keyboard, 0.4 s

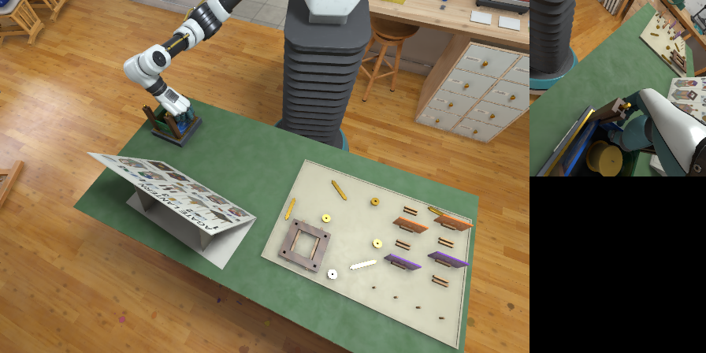R -332 744 657, -13 99 7, 91 15 -39, 13, tips 14 33 125, 23 62 125, 6 60 125, -10 42 57, -22 41 52. Base. Camera 823, -3 88 47, 100 4 0

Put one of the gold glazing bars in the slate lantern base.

> a1 r19 thumb 1 0 0 index 0 -2 0 middle 1 0 0 ring 0 -1 3 little 1 -2 5
